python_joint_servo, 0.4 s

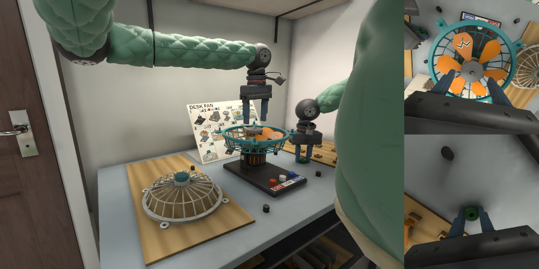R joints 88 58 -120 110 -104 61 -100, 664 -348 816, -1 0 -100, 39 92 -1, 30. L joints 83 19 -93 106 82 -87 102, 665 -116 1007, 0 0 -100, -25 97 0, 74. Torso joints 767. Base. Camera 66 251 1139, 93 -26 -26, -28 -96 -3
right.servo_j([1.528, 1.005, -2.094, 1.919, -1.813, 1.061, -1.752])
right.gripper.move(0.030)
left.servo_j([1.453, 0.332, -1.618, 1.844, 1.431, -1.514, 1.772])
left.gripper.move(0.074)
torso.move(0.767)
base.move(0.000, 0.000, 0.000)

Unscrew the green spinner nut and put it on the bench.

right.servo_j([1.522, 1.001, -2.094, 1.913, -1.815, 1.057, -1.754])
right.gripper.move(0.017)
left.servo_j([1.452, 0.333, -1.619, 1.841, 1.431, -1.513, 1.769])
